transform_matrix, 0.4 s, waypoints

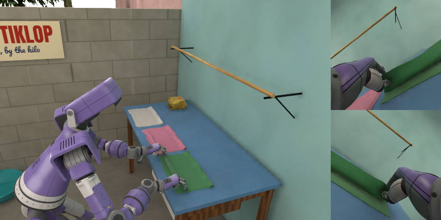R 603 -164 829, 73 -2 -68, 68 0 73, 0, tips 17 46 122, 16 58 126, 4 54 125, -13 49 121. L 606 149 830, 73 -1 -68, -68 1 -73, 0, tips 17 -50 121, 23 -58 126, 4 -53 124, -13 -51 122. Base. Camera 111 -1149 1804, 32 85 -42, 94 -35 3
right matrix: 0.014 0.684 0.729 0.603 1.000 -0.005 -0.015 -0.164 -0.007 0.730 -0.684 0.829; gripper: 0.000; thumb: 0.017 0.046 0.122; index: 0.016 0.058 0.126; middle: 0.004 0.054 0.125; ring: -0.013 0.049 0.121
left matrix: -0.014 -0.683 0.731 0.606 -1.000 0.009 -0.010 0.149 0.000 -0.731 -0.683 0.830; gripper: 0.000; thumb: 0.017 -0.050 0.121; index: 0.023 -0.058 0.126; middle: 0.004 -0.053 0.124; ring: -0.013 -0.051 0.122
base: 0.000 0.000 0.000

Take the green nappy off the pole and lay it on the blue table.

right matrix: 0.014 0.685 0.729 0.601 1.000 -0.005 -0.015 -0.164 -0.006 0.729 -0.685 0.827; thumb: 0.019 0.068 0.110; index: 0.020 0.036 0.117; middle: 0.005 0.047 0.121
left matrix: -0.013 -0.683 0.730 0.605 -1.000 0.008 -0.010 0.149 0.000 -0.730 -0.683 0.827; thumb: 0.018 -0.069 0.110; index: 0.020 -0.039 0.117; middle: 0.004 -0.047 0.121
